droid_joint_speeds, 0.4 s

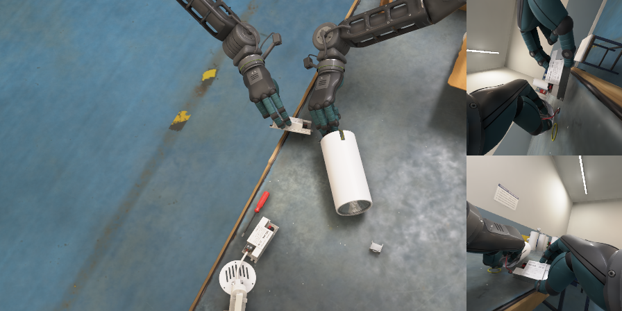R joints 39 13 -94 74 -73 -32 146, 479 166 43, 35 65 -67, 70 29 65, 34, tips 15 22 124, 23 71 125, 6 71 125, -10 43 56. L joints 29 48 -89 102 -43 -82 83, 465 281 27, 50 56 -67, -86 19 -48, 4, tips 15 -33 124, 16 -60 125, 6 -43 75, -10 -40 66. Torso joints 409. Base. Camera 1242 498 1352, -42 -27 -87, -42 90 -8

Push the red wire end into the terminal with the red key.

[0.00, 0.00, 0.00, 0.00, 0.00, 0.00, 0.00, 0.80, 0.000, 0.000, 0.000, 0.000, 0.000, 0.000, 0.000, 0.000, 0.000, 0.000, 0.000, 0.000, 0.00, -0.01, 0.01, -0.05, 0.00, 0.04, 0.03, 0.96, 0.000, 0.000, 0.000, 0.000, 0.000, 0.000, 0.000, 0.000, 0.000, 0.000, 0.000, 0.000, 0.000, 0.000, 0.000, 0.000]
